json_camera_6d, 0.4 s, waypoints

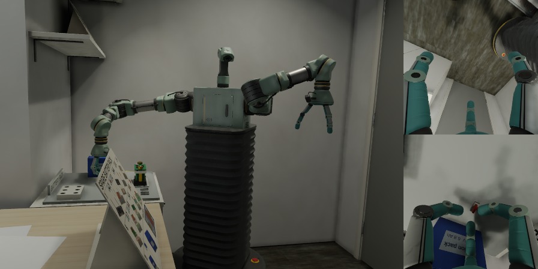R -489 191 1638, -3 99 14, -99 -1 -17, 30, tips 0 -23 133, 20 11 132, -20 12 132. L 466 -28 1337, -3 99 13, -93 -8 35, 142, tips 0 82 147, 71 -41 147, -71 -41 147. Base. Camera 470, 3 -99 -13
{"right": {"position": [-0.489, 0.191, 1.638], "rotation": [0.168, 0.140, -0.976, -0.985, -0.007, -0.170], "gripper": 0.030, "thumb": [0.000, -0.023, 0.133], "index": [0.020, 0.011, 0.132], "middle": [-0.020, 0.012, 0.132]}, "left": {"position": [0.466, -0.028, 1.337], "rotation": [-0.358, 0.115, -0.927, -0.933, -0.075, 0.351], "gripper": 0.142, "thumb": [0.000, 0.082, 0.147], "index": [0.071, -0.041, 0.147], "middle": [-0.071, -0.041, 0.147]}, "base": [0.000, 0.000, 0.000]}

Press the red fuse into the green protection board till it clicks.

{"right": {"position": [-0.489, 0.201, 1.640], "rotation": [0.184, 0.140, -0.973, -0.982, -0.003, -0.187], "gripper": 0.030, "thumb": [0.000, -0.023, 0.133], "index": [0.020, 0.011, 0.133], "middle": [-0.021, 0.011, 0.133]}, "left": {"position": [0.466, -0.028, 1.337], "rotation": [-0.358, 0.115, -0.927, -0.933, -0.074, 0.351], "gripper": 0.142, "thumb": [0.000, 0.082, 0.147], "index": [0.071, -0.041, 0.147], "middle": [-0.071, -0.041, 0.147]}, "base": [0.000, 0.000, 0.000]}
